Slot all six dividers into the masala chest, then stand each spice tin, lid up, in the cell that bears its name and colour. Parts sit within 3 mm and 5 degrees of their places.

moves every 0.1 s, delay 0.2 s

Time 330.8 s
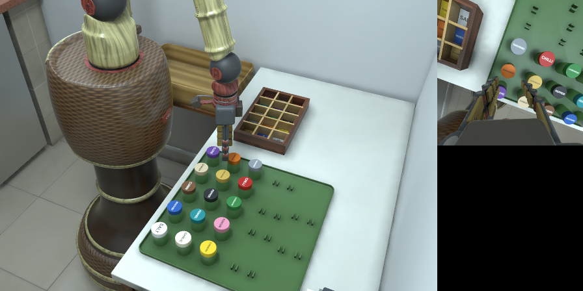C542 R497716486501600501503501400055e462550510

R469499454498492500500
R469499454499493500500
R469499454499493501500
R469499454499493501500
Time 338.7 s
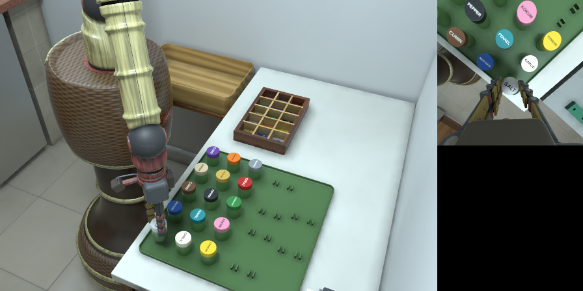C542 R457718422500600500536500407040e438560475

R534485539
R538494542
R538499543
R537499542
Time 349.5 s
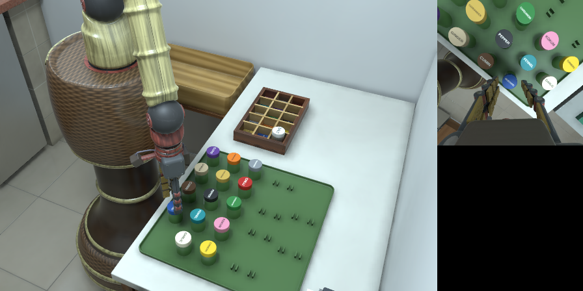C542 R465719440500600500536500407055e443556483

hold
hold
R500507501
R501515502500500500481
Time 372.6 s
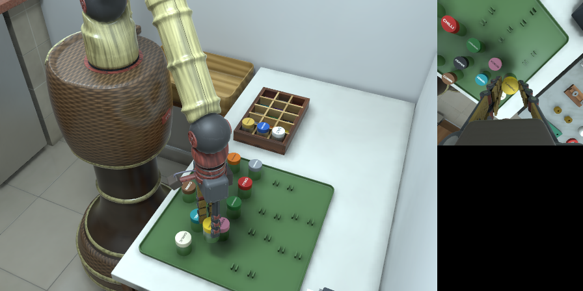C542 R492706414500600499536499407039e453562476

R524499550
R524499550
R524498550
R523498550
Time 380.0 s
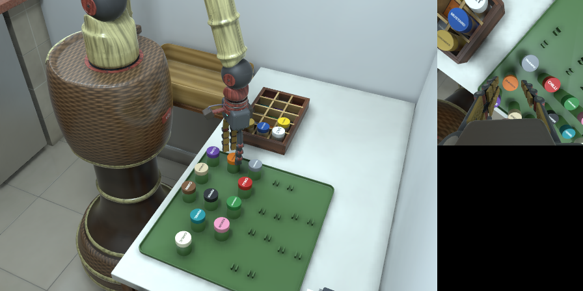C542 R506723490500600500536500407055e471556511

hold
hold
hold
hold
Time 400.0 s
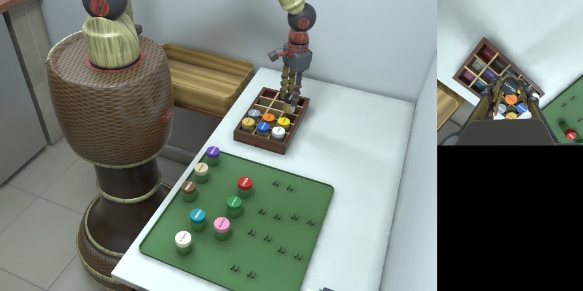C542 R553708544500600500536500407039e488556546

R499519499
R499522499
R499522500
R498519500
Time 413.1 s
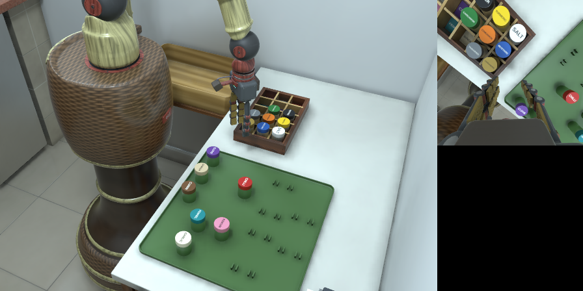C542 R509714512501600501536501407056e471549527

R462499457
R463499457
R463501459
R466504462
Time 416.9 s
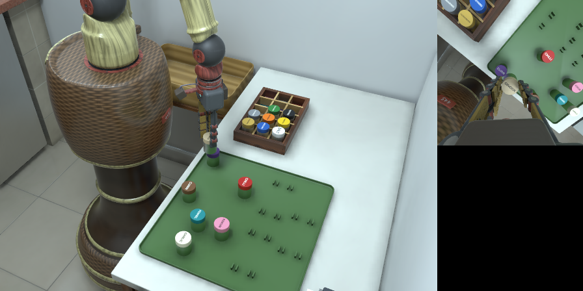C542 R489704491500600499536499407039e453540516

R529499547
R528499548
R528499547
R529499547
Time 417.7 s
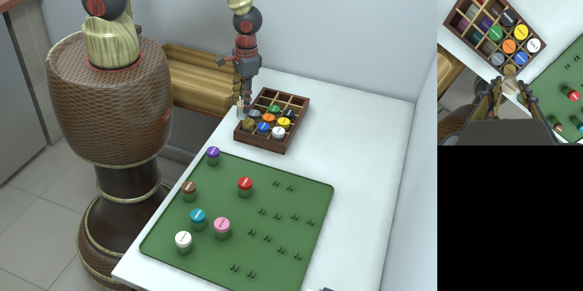C542 R515704531499600499536499407039e466541538

R525502541
R521506535
R514508523
R506508511
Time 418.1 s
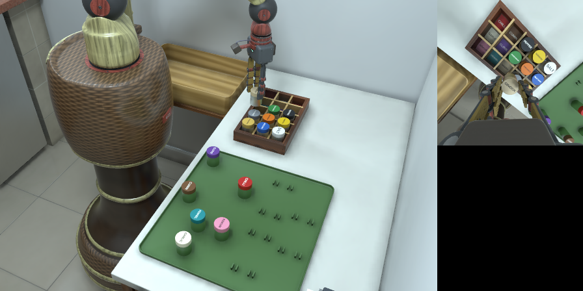C542 R526705550499600499536499407039e472544548

R501504503
hold
R499499500
hold
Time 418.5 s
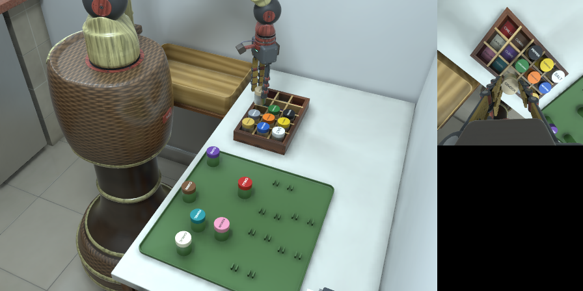C542 R529708554500600500536500407039e476548551

hold
hold
R498498499
hold
hold
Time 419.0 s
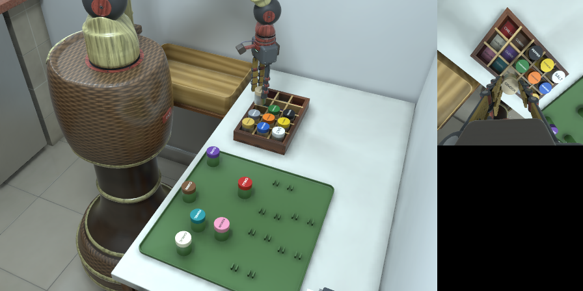C542 R529708555500600500536500407039e476548552

hold
R499505499
R499512499
R499519499
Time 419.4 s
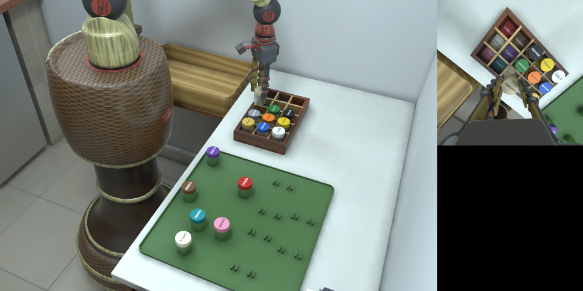C542 R529708554500600500536500407039e476548552

R499521500
R498522500
R499519499
R499513499
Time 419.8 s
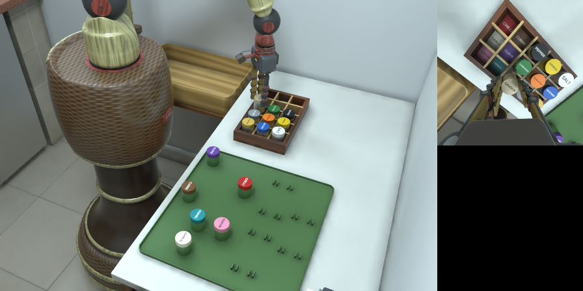C542 R529718554499600500536500407039e482553552

R499507500
R498503500
R498501499500500500516
R499500499
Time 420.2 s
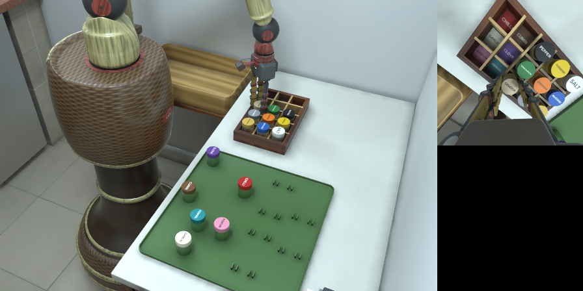C542 R529724554500600500536500407039e486558552

hold
hold
hold
hold
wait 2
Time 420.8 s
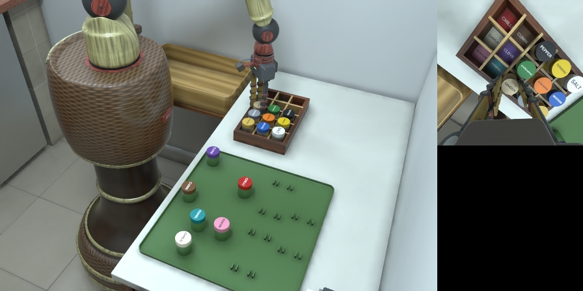C542 R529724554500600500536500407039e486559552

hold
hold
hold
hold
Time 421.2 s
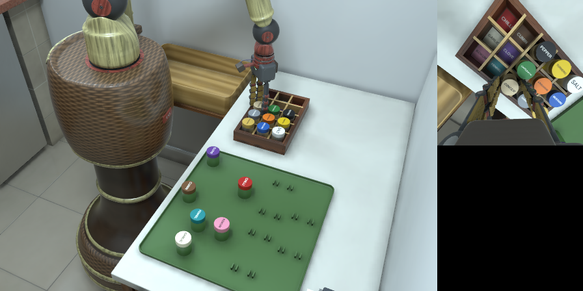C542 R529724554500600500536500407055e486559552

R499491500
R498483499
R494475492
R489474483
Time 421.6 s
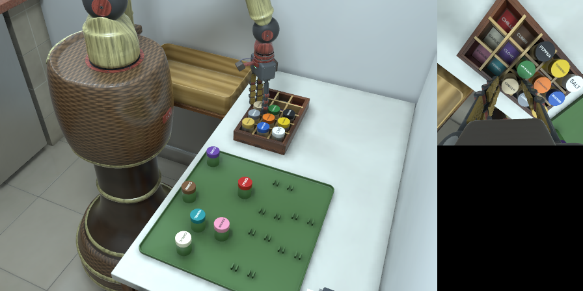C542 R529722554500600500536500407055e486558552

R482482470
R475493460
R471499454
R471500453
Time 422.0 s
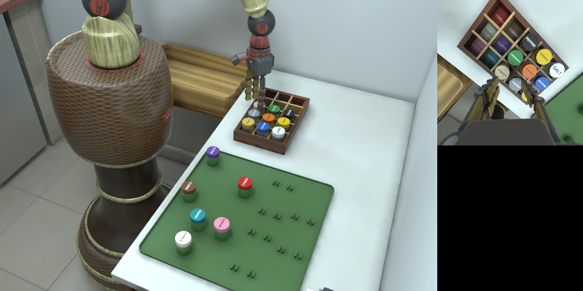C542 R523714545500600500536500407055e478550547

R471499454
R471499454
R471499454
R470499454
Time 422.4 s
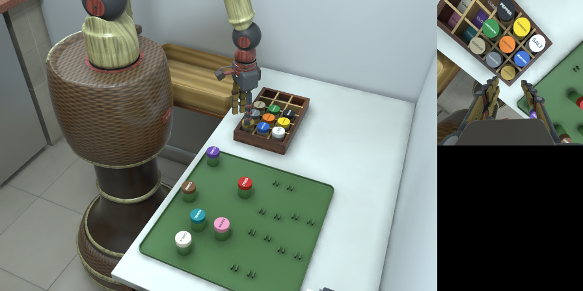C542 R512714525500600501536501407055e473548535

R470499454
R471499453
R471499453
R471499453
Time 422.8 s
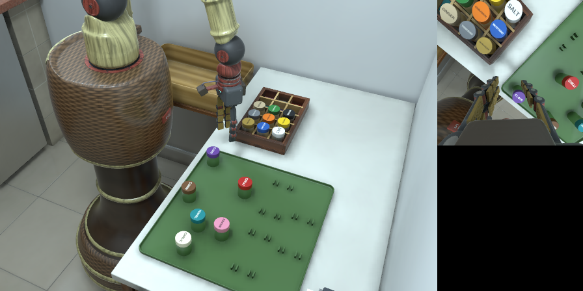C542 R500714505500600501536501407055e466547522

R471499453
R471499454
R471499454
R472499454
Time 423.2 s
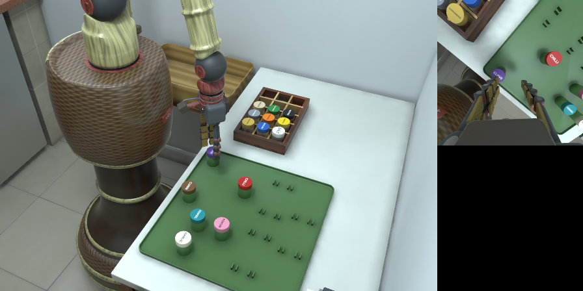C542 R488714485500600501536501407055e459547510

R473502456
R475505460
R482509473
R490511485
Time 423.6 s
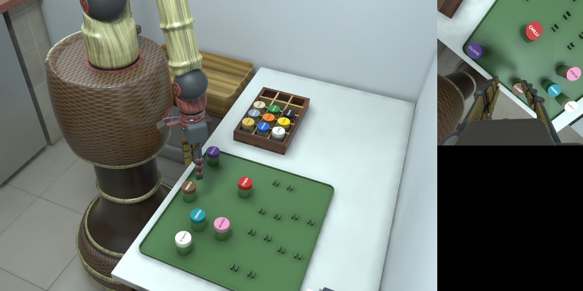C542 R477715465501600501536501407055e451549499

R496508495
hold
hold
hold
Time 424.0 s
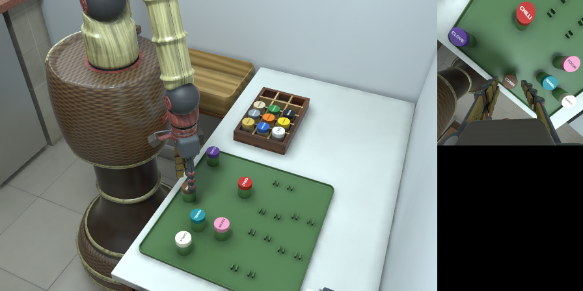C542 R473719459500600501536501407055e450553492

hold
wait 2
R500498502
hold
hold
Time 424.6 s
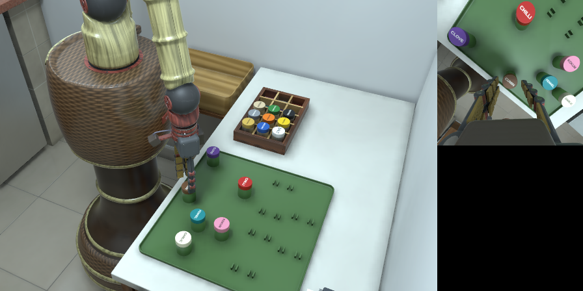C542 R473719459500600500536500407055e450553492

hold
R500507501
R501515501500500500481
R501516502
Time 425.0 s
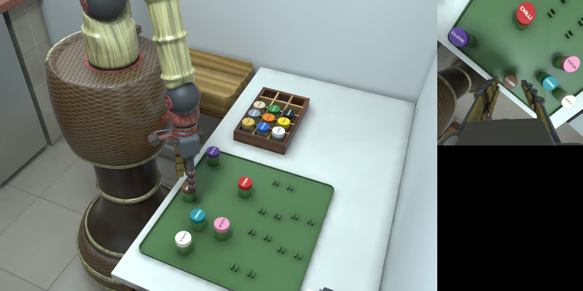C542 R473719459500600500536500407055e450553492

R500511501
R499505501
hold
hold
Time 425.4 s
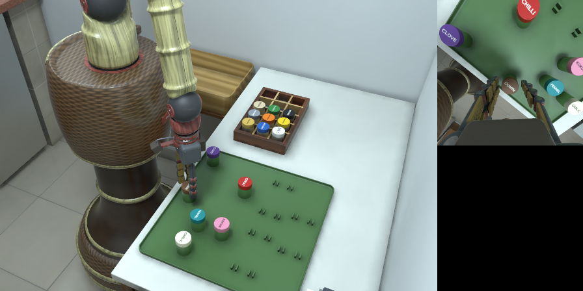C542 R474725459500600501536501407055e452558489

hold
hold
hold
R500499501499500500496
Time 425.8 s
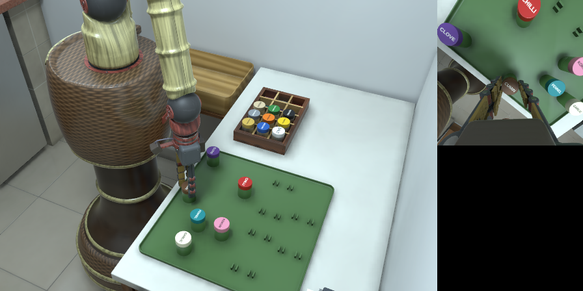C542 R473726459500600500536500407040e453558489

hold
Re503499494
hold
hold
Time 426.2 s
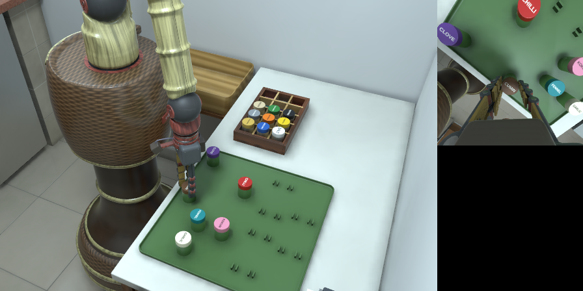C542 R473726459500600500536500407039e453558489

R499491501
R499481501
R500467502
R502458505
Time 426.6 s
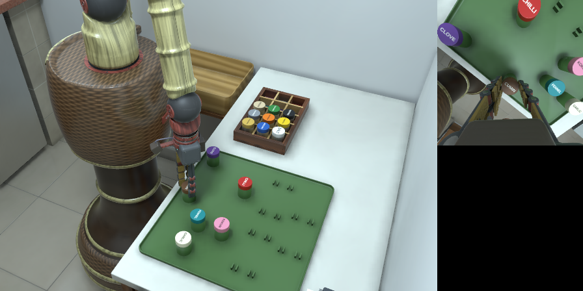C542 R473725460500600500536500407039e453557489

R512457514
R523464525501500500500
R531478534
R536491539
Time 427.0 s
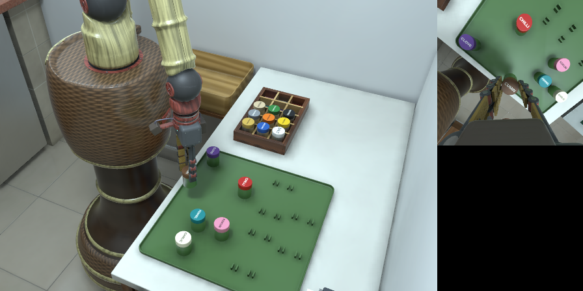C542 R475709462500600499536499407039e448545499

R537499543
R538499543
R538498543
R537498542
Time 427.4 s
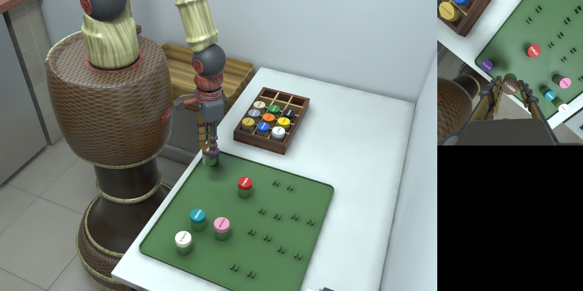C542 R490704478499600499536499407039e454542511

R537499542
R538499542
R538499542
R537499542
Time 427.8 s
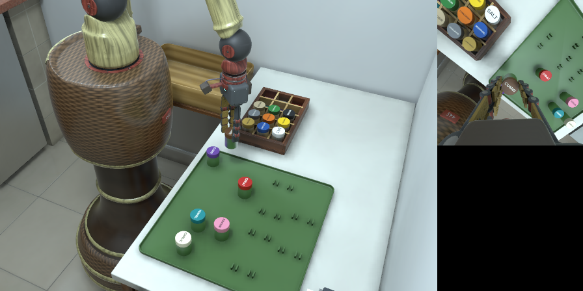C542 R506704496499600499536499407039e462542521

R537499542
R537498542
R538498542
R538499542
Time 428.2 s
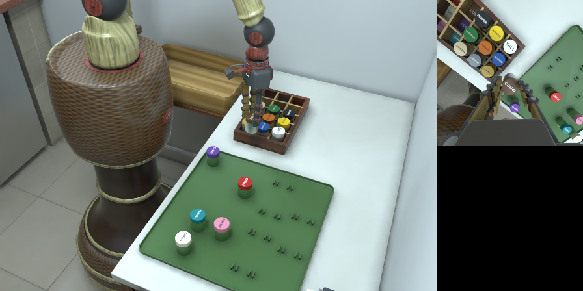C542 R522704514499600499536499407039e470545530

R537499541
R537498541
R537499541
R537499540
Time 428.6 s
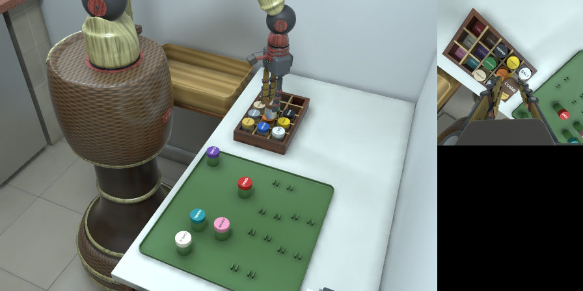C542 R538704532499600499536499407039e478548540

R533502537
R528505532
R518507520
R508508509
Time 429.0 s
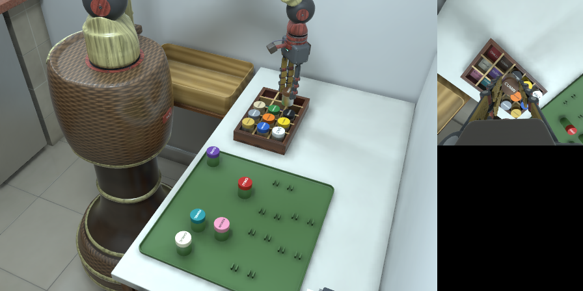C542 R553705550499600499536499407039e486554549

R501504502
R499500500
hold
hold
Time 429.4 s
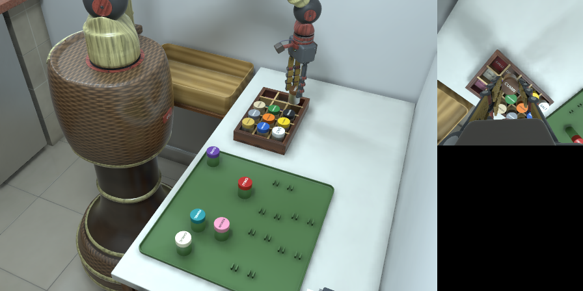C542 R559708556500600500536500407039e490558552

hold
hold
hold
R498498499
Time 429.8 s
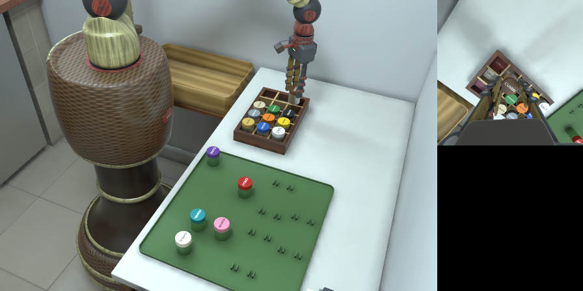C542 R559708556500600500536500407039e490558552

hold
hold
hold
R499505499
R499512499
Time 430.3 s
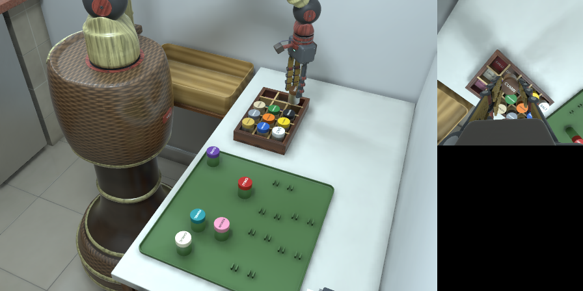C542 R559708556500600500536500407039e490558552

R499519500
R500521500
R499522500
R499519499
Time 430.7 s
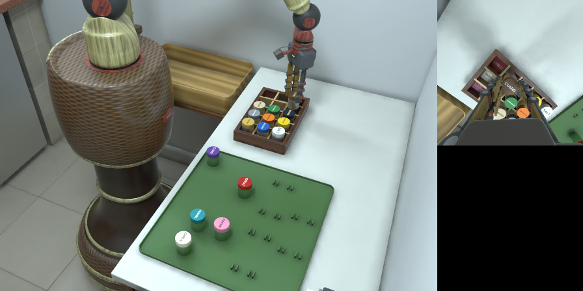C542 R559715556499600500536500407039e493562552

R499513499
R499507499
R498503500
R498502500500500500516
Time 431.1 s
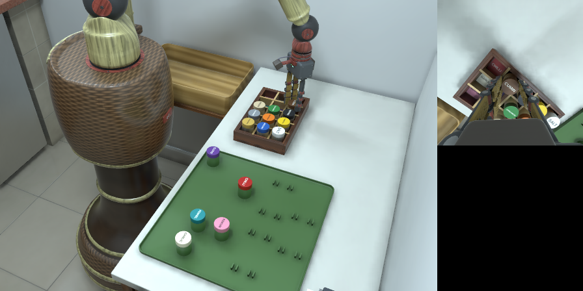C542 R559723555500600500536500407039e497568552

hold
hold
hold
hold
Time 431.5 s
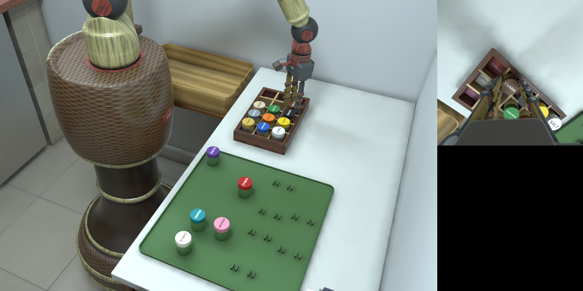C542 R559724556500600500536500407039e498569553

hold
hold
hold
hold
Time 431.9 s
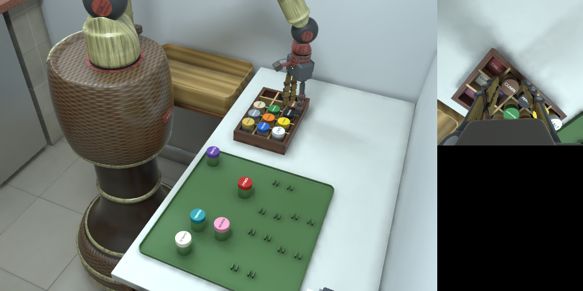C542 R559724556499600500536500407055e498569553

hold
R499490499
R498482498
R491475493
R481475487
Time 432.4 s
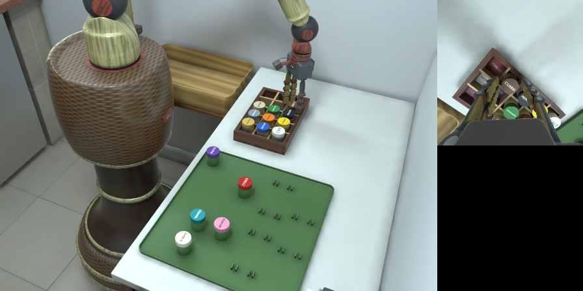C542 R559722555500600500536500407055e497568552

R470482476
R461493468
R458499465
R457499465500500500500
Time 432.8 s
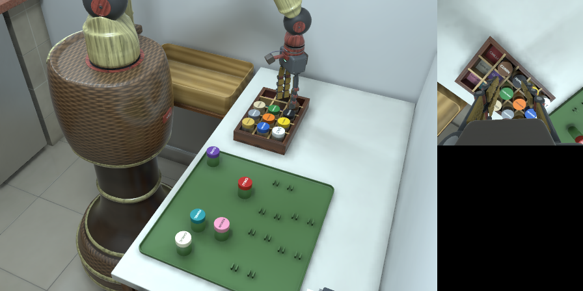C542 R549714548500600500536500407055e490559549

R457499465
R456499465
R457498464
R457498464
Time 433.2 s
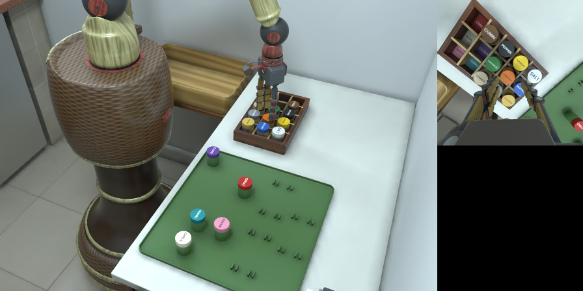C542 R531714532501600501536500407055e482553540

R457499465
R456499465
R457499464
R457499464
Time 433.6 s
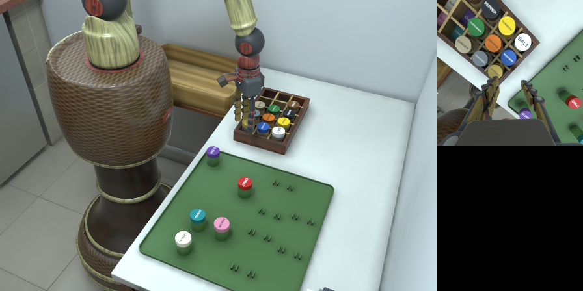C542 R513714517501600501536500407055e473549530

R458502466
R462504469
R473509478
R485511487
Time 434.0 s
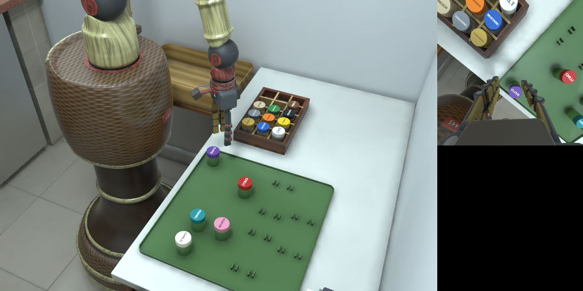C542 R495715502501600501536501407055e464547520

R494508495
hold
hold
hold
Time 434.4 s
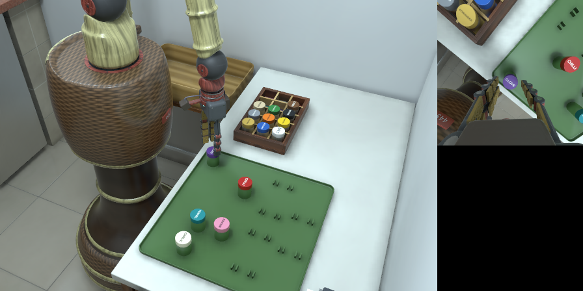C542 R490719497500600501536501407055e463549514

R499507500
R500515499500500500481
R499516500
R499512500
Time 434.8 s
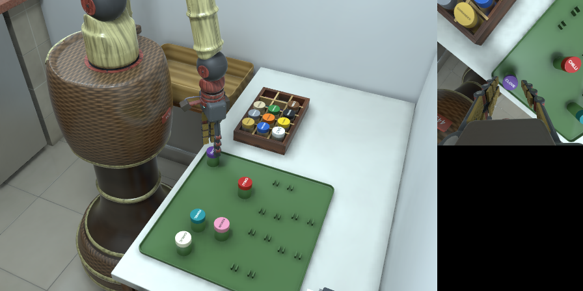C542 R490721497500600500536500407055e464550513

R499505500
hold
hold
hold
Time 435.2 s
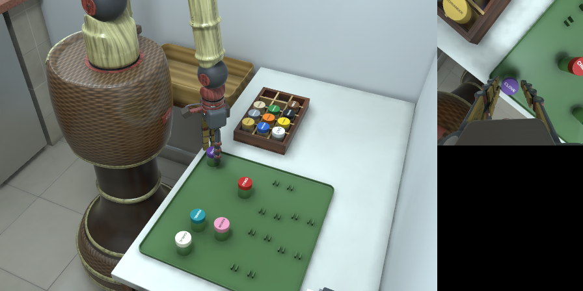C542 R490726497500600500536500407050e467555511

hold
hold
R499499500500500500496
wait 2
R499492500
R499483500
